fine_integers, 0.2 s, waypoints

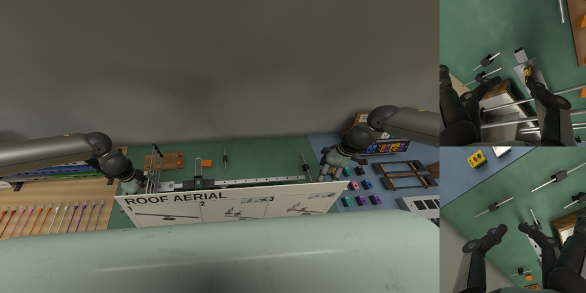R 389 -475 184, 0 0 -100, -92 39 0, 18, tips 0 -19 145, 23 102 129, 0 17 147, -23 101 131. L 343 298 139, -14 -8 -99, 83 -55 -7, 43, tips 0 33 145, 23 -102 129, 0 -28 147, -23 -102 129. Base. Camera 123 -6 844, 52 -3 -85, -7 -100 0
38872,-47499,18396,17389,-26139,-9,1832,0,-1884,14479,2303,10229,12915,0,1719,14667,-2303,10056,13104,34333,29815,13864,27519,14932,-2460,4295,0,3283,14538,2303,-10226,12918,0,-2782,14671,-2303,-10215,12934,0,0,0

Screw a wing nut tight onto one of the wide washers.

38885,-47486,18398,17389,-26137,0,1793,0,-1837,14476,2303,10188,12961,0,1707,14657,-2303,10322,12842,33043,31056,14033,27369,14833,-2280,4150,0,3073,14485,2303,-10178,12955,0,-2753,14663,-2303,-10225,12920,15,88,1
